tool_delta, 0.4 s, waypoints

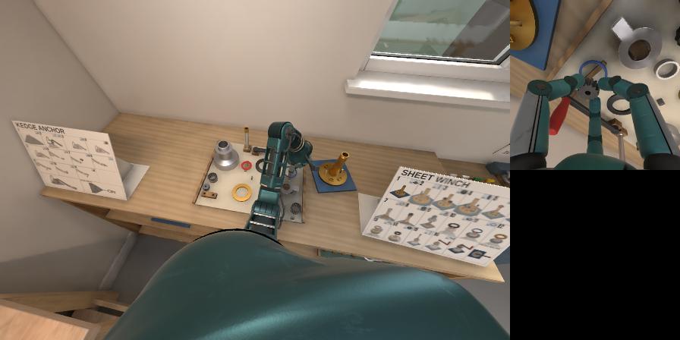R 169 596 426, 8 99 12, -100 8 -4, 27, tips 0 -25 153, 12 7 152, -23 13 154. Base. Camera 705, 0 83 56, 100 0 0

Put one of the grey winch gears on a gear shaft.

R500358524507500552485t500505498i500500500m505497498 B500500500
